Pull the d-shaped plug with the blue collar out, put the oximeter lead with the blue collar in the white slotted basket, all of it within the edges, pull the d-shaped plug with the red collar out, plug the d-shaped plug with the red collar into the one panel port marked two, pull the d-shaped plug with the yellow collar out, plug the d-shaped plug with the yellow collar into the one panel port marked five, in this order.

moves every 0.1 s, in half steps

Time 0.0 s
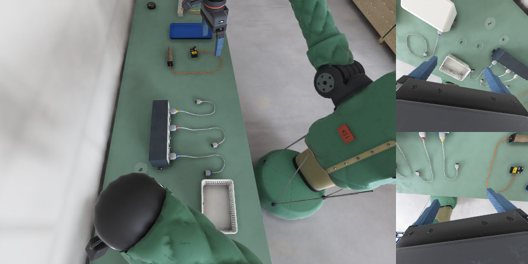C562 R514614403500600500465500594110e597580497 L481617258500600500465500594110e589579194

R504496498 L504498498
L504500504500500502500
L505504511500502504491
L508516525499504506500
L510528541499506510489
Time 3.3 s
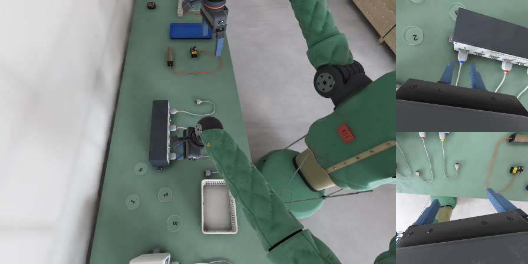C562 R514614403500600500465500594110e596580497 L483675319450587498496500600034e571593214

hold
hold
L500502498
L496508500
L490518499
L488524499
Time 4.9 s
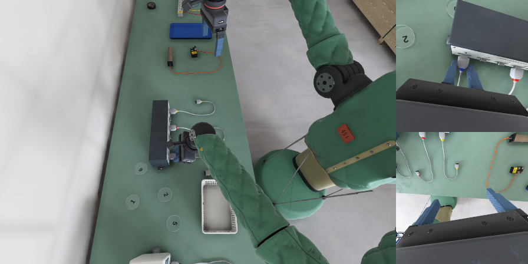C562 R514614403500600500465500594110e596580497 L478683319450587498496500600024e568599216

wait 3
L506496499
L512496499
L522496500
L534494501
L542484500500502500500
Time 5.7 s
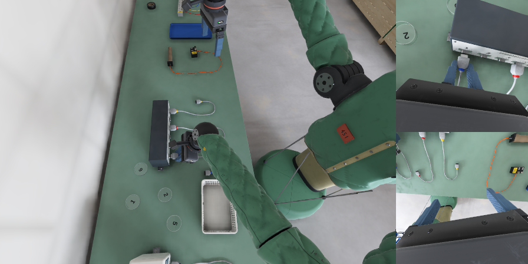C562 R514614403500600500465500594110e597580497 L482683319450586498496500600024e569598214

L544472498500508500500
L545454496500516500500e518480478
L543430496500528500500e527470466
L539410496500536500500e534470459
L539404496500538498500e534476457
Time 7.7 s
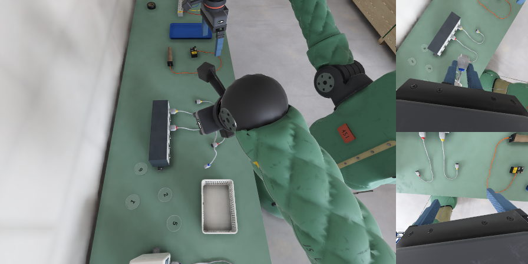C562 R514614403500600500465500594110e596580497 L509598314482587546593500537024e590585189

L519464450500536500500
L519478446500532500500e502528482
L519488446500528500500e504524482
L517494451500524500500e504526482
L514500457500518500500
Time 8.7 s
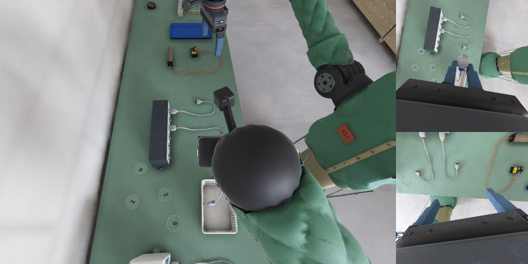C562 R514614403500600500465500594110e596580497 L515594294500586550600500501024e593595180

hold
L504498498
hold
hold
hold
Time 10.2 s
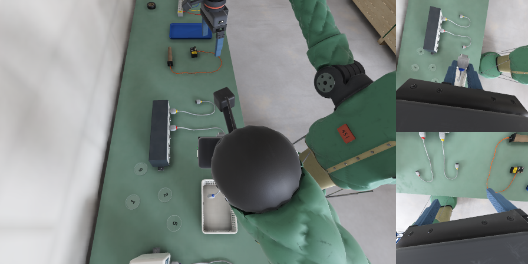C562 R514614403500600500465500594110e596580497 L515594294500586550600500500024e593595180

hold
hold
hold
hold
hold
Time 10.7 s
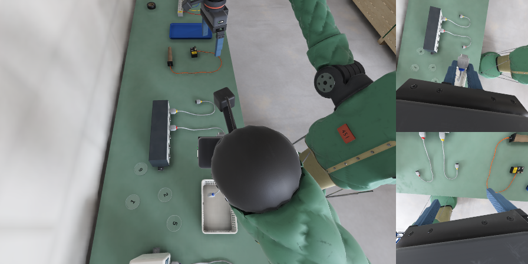C562 R514614403500600500465500594110e596580497 L515594294500586550600500500024e593595180

hold
hold
hold
hold
hold
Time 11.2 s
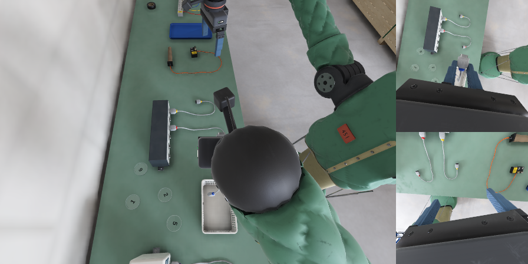C562 R514614403500600500465500594110e596580497 L515594294500586550600500500024e593595180

hold
hold
hold
hold
hold
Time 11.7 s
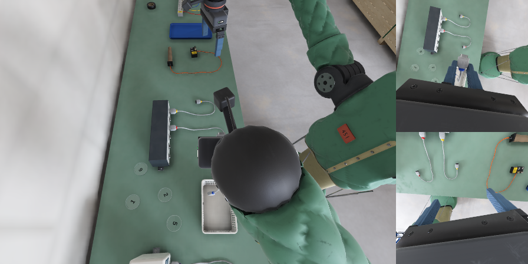C562 R514614403500600500465500594110e596580497 L515594294500586550600500500024e593595180

hold
hold
hold
hold
L502506502
L500518504
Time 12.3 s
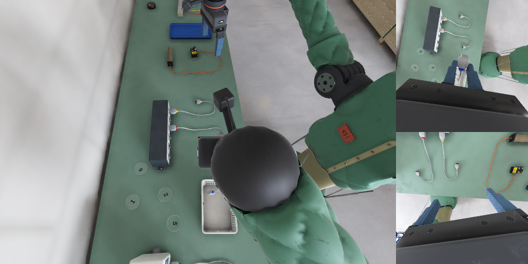C562 R514614403500600500465500594110e596580497 L515595294500586550600500500024e593595180

L497538506e490522501
L498556504e490528499
L500570500e493540491
L503576494e495544487
L505582486e500550482
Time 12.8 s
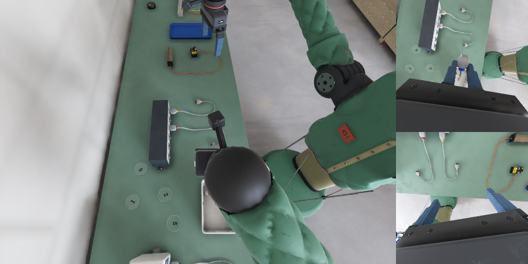C562 R514614403500600500465500594110e596580497 L514613295500586550600500500024e593602177

L506586476e506554476
L509586469500498500500e513552473
L513590467500494500500e519550470
L517592467500488500500
L523592472500482500500
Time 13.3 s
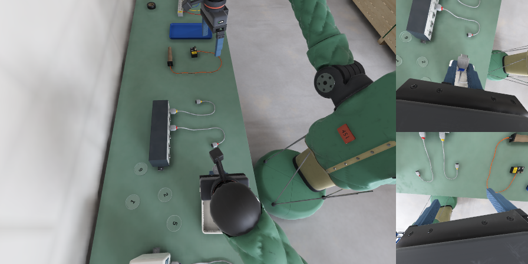C562 R514614403500600500465500594110e596580497 L516637287497586550600500507024e599615168

L528590485504478500500e531552465
L532588499510476503500e533548467
L531584511512478503500
L529576515512480503500
L523578516512488501500
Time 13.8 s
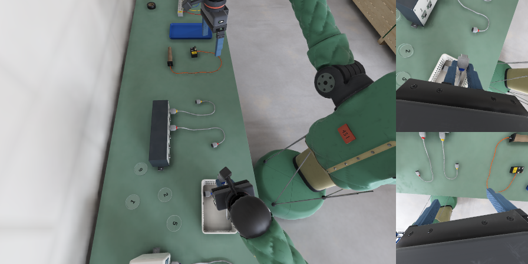C562 R514613403500600500465500594110e596580497 L523658288486583555597500524024e608627159

L515572511512496503500e511552489
L509560491
L505548472498500500500
L505540468490500497500
L503536472484500496500
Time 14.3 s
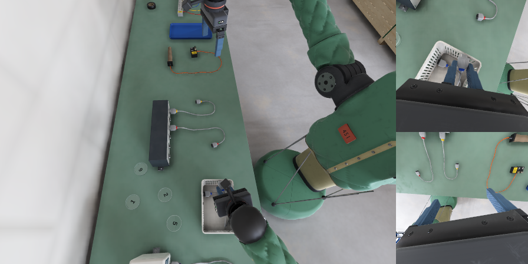C562 R514614403500600500465500594110e596580497 L525675285485582555596500526024e612635156

L502536480478500494500
L503540488473500491500
L503536494473500493500e461474528
L503534494476500494500
L503522494482500496500
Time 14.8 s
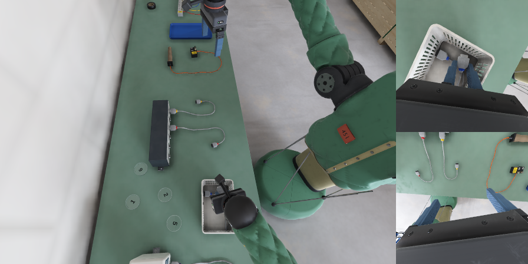C562 R514614403500600500465500594110e596580497 L525685282490593536597500526024e606631160

L502512496490500497500
L504504498494500499500
hold
L502496500
hold
hold
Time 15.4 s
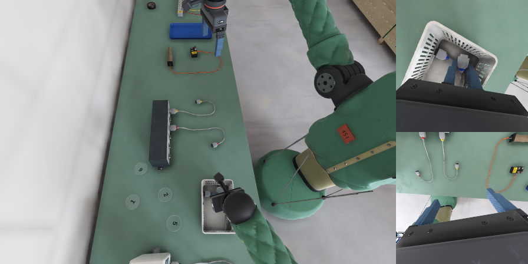C562 R514614403500600500465500594110e596580497 L525686282491594533597500526024e604629162

hold
R501502492500502502500 L502498498502500500510
R495512485500502504491 L502496498
R489526471499504508500 L502488498500500500500
R482538460497506512479 L502474500
R473554445496510518500 L502454500
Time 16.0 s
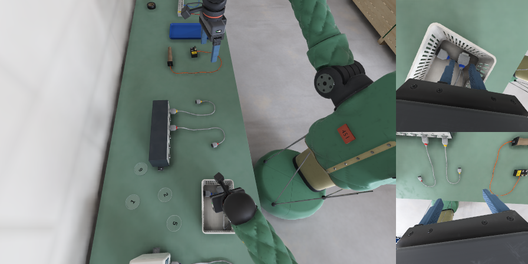C562 R511619398495600499468499595089e594579495 L525684282491594533596500526034e604628162

R468564435496512520489 L502438498500498500500e498472504
R465570428496512522500 L502436498500486500500e500462504
R463572426494512524488 L500442498500474500500
R463574426494512524500 L502452498500466498500
R461574424494512524488 L500454498498462498500
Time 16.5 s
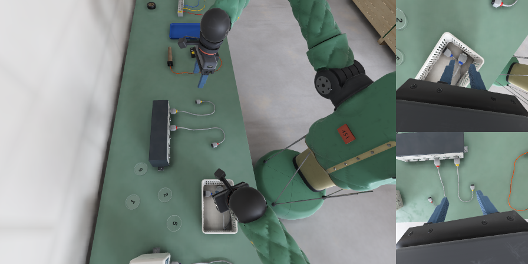C562 R501638380476597497479498598066e585570485 L524670282486594531591499541034e605619162

R463572426494512524500 L502456496498462498500
R463572426494512524489 L505456494500462498500
R463570428494512524500 L509456493500462498500e504466504
R464570430496512522491 L511458493498462498500e504464504
R465566442496510520500 L513458493498462498500e503464506
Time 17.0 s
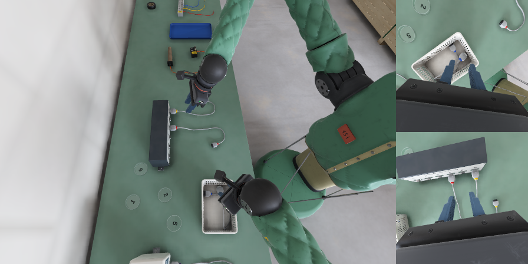C562 R491658361458591498491498600034e569560466 L525659280479595524571498570034e607609163

R466562455494508518500 L515460491498462498500e506468505
R471554471495506512500 L517460490498462498500e508468503
R474548481 L519462490500462498500e510470501
R475546488500500502500 L523462488500462498500
R475546492 L524462484498460498500
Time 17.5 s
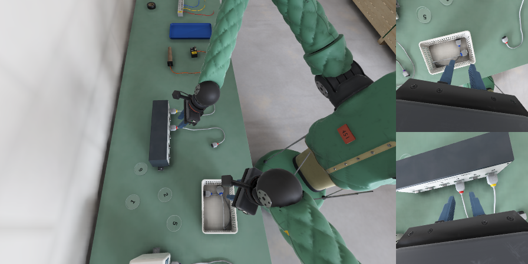C562 R482674353451587498495500600034e556561454 L529649278474595514542498591034e611599163

R474542496 L524464484498462498500
R476540498 L526464484498462498500
R484530498 L527464487500462498500
R490518499 L525462486500460498500e511466507
R496508498 L526462484498462498500
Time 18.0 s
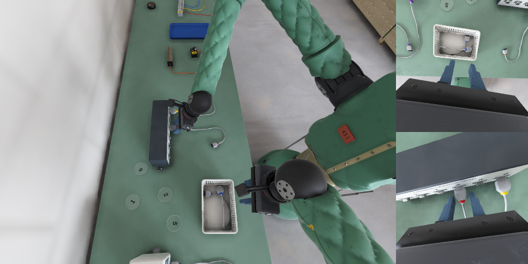C562 R476683353450587498495500600034e550565450 L535641274472596504507498600034e615590164

R500504498 L528462485498462498500
L525464486498462498500
L523466486498464498500
L521468488500468498500
L519474490500474498500e508480505
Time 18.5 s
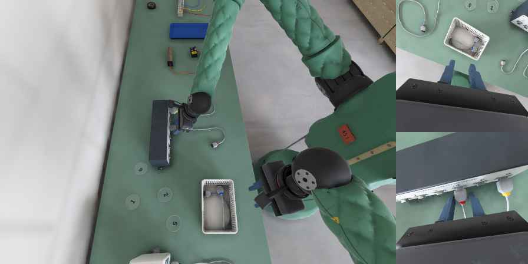C562 R476684353450587498495500600034e549566449 L541632271475597494474499597034e619581165

L515482493500482500500
L511488495498490500500
L506494497
hold
hold
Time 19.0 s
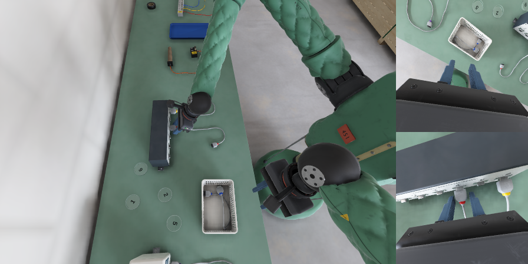C562 R476684353450587498495500600034e549566449 L543630270476597491466500594034e620578166

hold
hold
R504492498
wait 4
R502496500500500500466
hold
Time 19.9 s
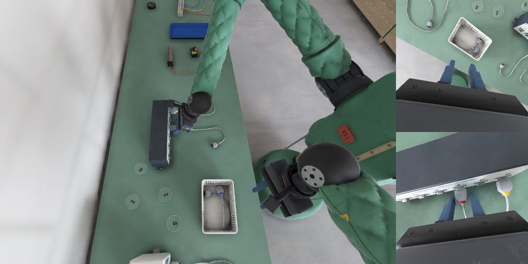C562 R476684353450587498495500600034e549566449 L543630270476597491466500594034e620578166

hold
hold
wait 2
R504496500
R510496499
R516496500
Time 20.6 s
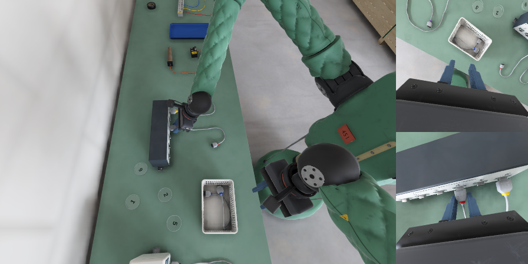C562 R476684353450587498495500600024e550566450 L543630270476597491466500594034e620578166

R526496500e494508499
R533496495
R530496479
R524498458e469516471
R518500441e457530466
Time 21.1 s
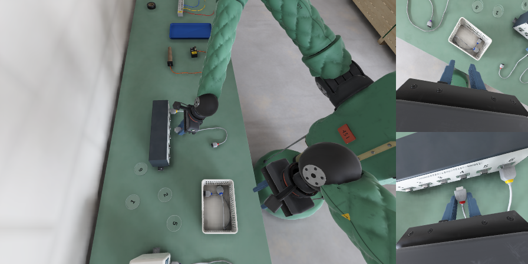C562 R483683348450587498495500600024e548566448 L543629270475597491466500594034e620578166

R510500435e456518452
R508496434e459512444
R508494436e458528456
R503496452e463530466
R493496469e475514469
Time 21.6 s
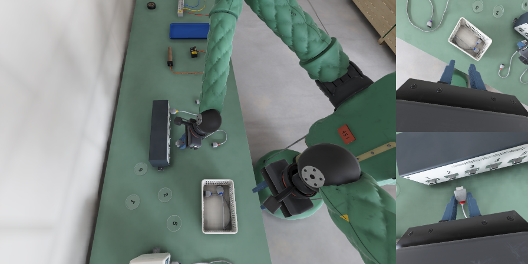C562 R484684333451587498495500600024e539571439 L543630270476597491466500594034e620578166

R485496485e482506474
R487498493e488508483
R490496497e489508487
hold
R500496500
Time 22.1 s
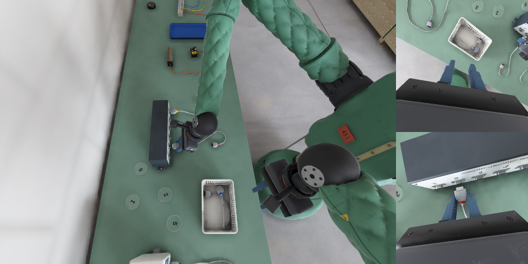C562 R481684330450587498495500600024e538572437 L543630270476597491466500594034e620578166

hold
hold
hold
R498496498
R494496497500498500500
R494496497
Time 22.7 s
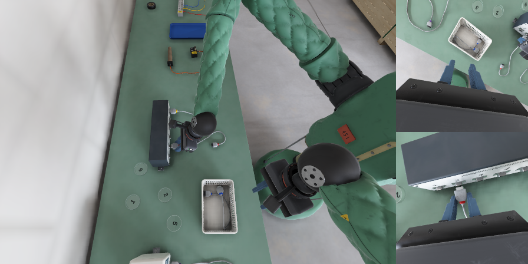C562 R480684330451587497494500600024e538572437 L543630270476597491466500594034e620578166

R494496499
R494496499
R490496499
R490496499
R488496499
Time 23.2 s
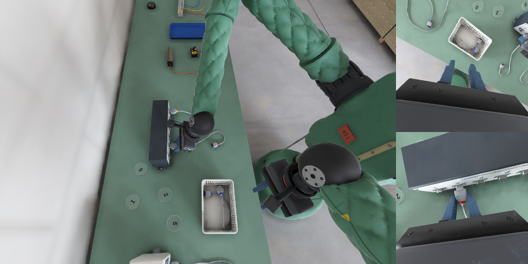C562 R478684330451587497494500600024e538572437 L543629270475597491466500594034e620578166

R484496498
R484496498
R488496499
R496496498
R500496498
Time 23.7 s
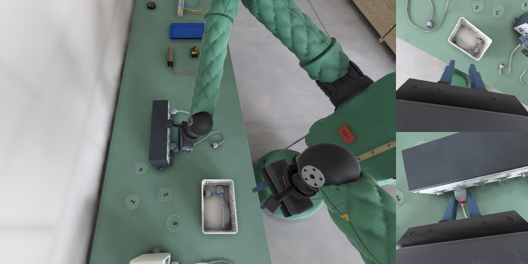C562 R477684330451587497495500600024e537572436 L543630270476597491466500594034e620578166

R502496498
hold
hold
R502496498500498500510
hold
hold
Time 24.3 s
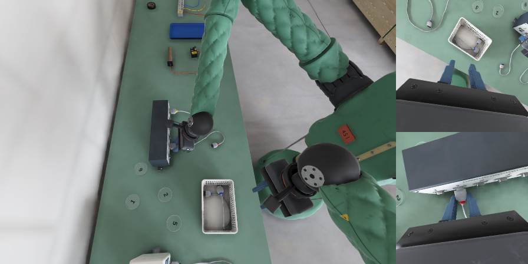C562 R477684330451587497494500600025e538572436 L543630270476597491466500594034e620578166

hold
R504494500
R508488501
R512478501
R522460500
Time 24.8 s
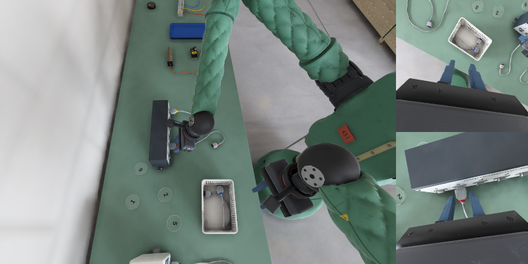C562 R478682330451587497494500600034e539571437 L543630270476597491466500594034e620578166

R531446507e517486516
R531448535e528494543
R520460568e536508568
R509478593500502500500e540524584
R498492604e541538592
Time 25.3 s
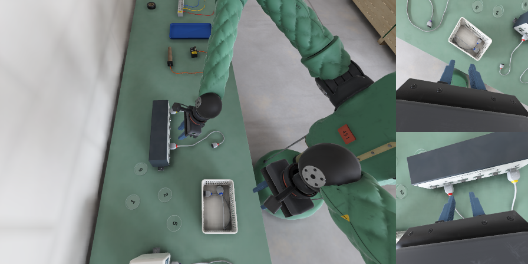C562 R484671343451587497494500600034e549570453 L543629270475597491466500594034e620578166

R496500610e545548595
R496500610e550552591
R496500600502502502500e546552583
R494504588
R486518565
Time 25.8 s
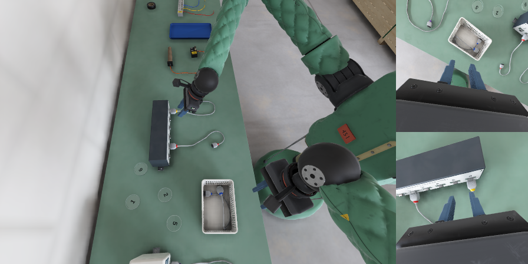C562 R482673370450587497495500600034e563584479 L543629270475597491466500594034e620578166

R478532536
R477540514
R478540502
R484528498
R490516499
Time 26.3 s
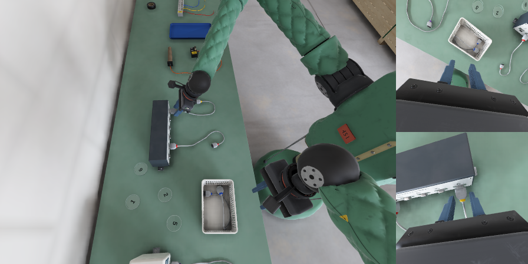C562 R476683375450587498495500600034e561588479 L543630270476597491466500594034e620578166

R496506500
R498504500
hold
hold
hold
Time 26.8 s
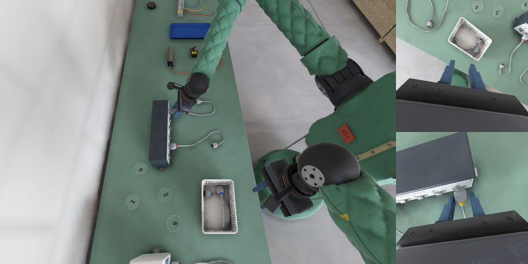C562 R475685375450587498495500600034e560588478 L543630270476597491466500594034e620578166

hold
R502496498500500500466
hold
R502496498
hold
R504496498
R510496499
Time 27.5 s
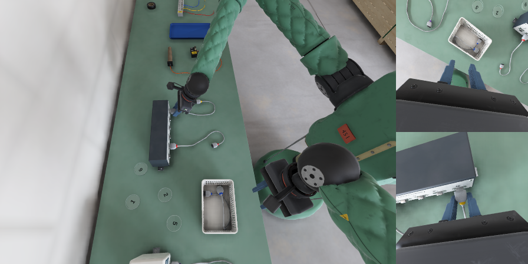C562 R475684375450587498495500600024e560588478 L543630270476597491466500594034e620578166

R518496498
R528496497e500508504
R537494491
R533496471
R523498452
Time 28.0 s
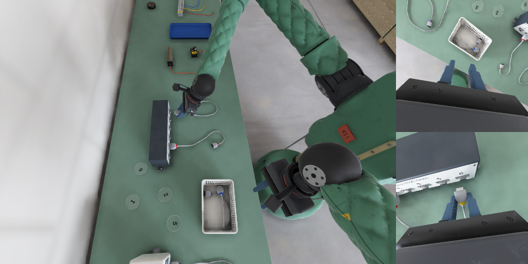C562 R481684371450587498495500600024e561588478 L543629270475596491466500594034e621578166

R511500449
R500498458
R490496475
R487494491
R490496499
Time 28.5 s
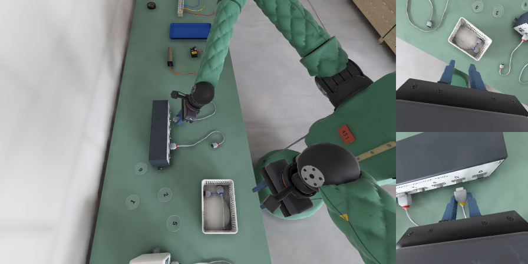C562 R479684364450587498495500600024e555583470 L543630270476597491466500594034e620578166

R494496499
hold
hold
hold
hold
R500496502
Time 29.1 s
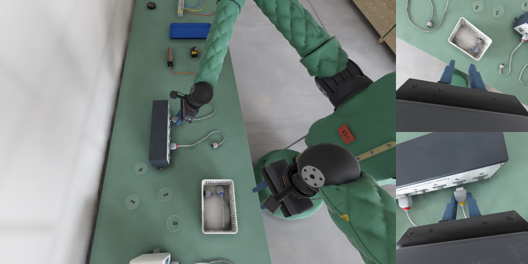C562 R478684364450587498495500600024e554583469 L543630270476597491466500594034e620578166

R496496502500498500500
R494498501
R494498499
R494496499
R492496499500500500500
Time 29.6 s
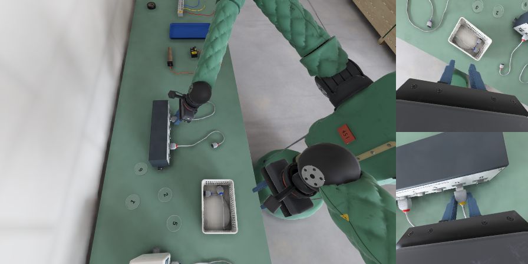C562 R477684364451587497494500600024e554583469 L543630270476597491466500594034e620578166

R490496499
R488496499
R486496499
R486496501
R490496501e489508493
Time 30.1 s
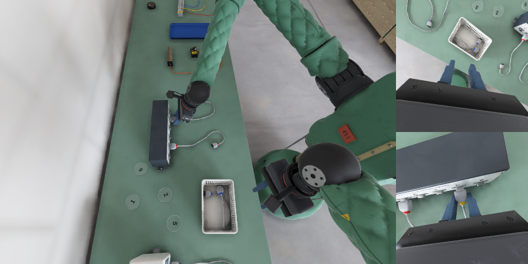C562 R475684364451587497494500600024e553582468 L543630270476597491466500594034e620578166

R496496500
R502496500
R504496500
hold
hold
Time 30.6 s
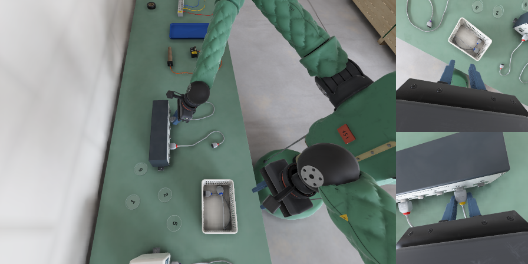C562 R475684364450587497494500600024e554583469 L543630270476597491466500594034e620578166

R504496500500500500510
hold
hold
hold
hold
hold
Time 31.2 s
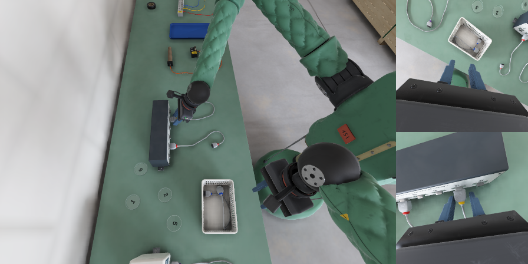C562 R475684364450587497494500600034e554583469 L543630270476597491466500594034e620578166

R504492498
R508486499
R516474500
R524458500
R532444501
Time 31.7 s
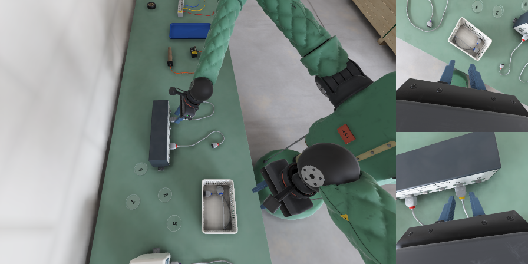C562 R479678364450587497494500600034e556582471 L543630270476597491466500594034e620578166

R540432502
R544426502e527488517
R548420501e528490519
R548426501
R540440502
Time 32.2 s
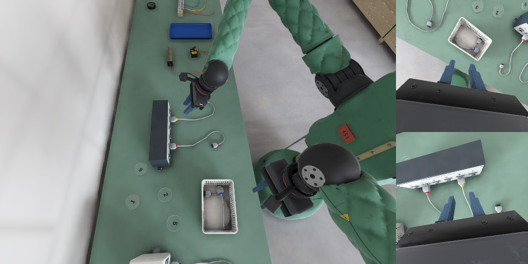C562 R490660365450587497494500600034e566579478 L543630270476597491466500594034e620578166

R530454501
R520470500
R512482499
hold
hold
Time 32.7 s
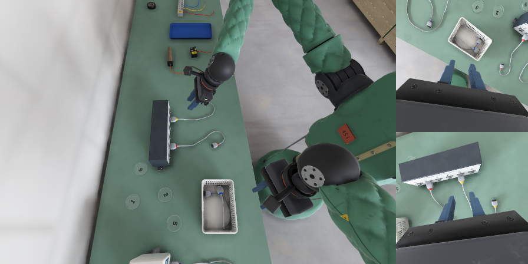C562 R494655365450587497494500600034e570577480 L543630270476597491466500594034e620578166

hold
hold
hold
hold
hold
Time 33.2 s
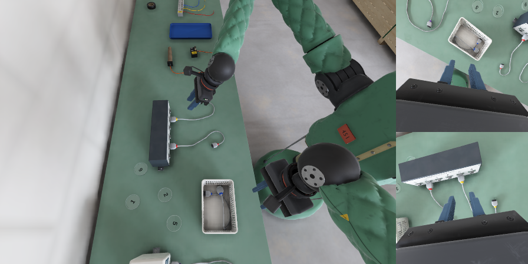C562 R494655365451587497494500600034e570577480 L543630270476597491466500594034e620578166

hold
hold
hold
hold
hold
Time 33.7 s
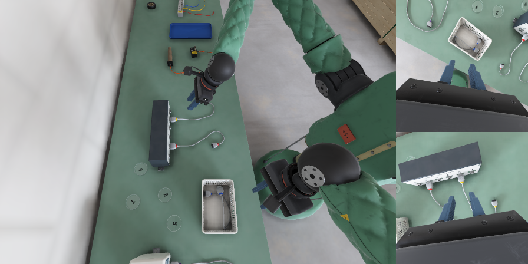C562 R494655365451587497494500600034e570577480 L543630270476597491466500594034e620578166

done
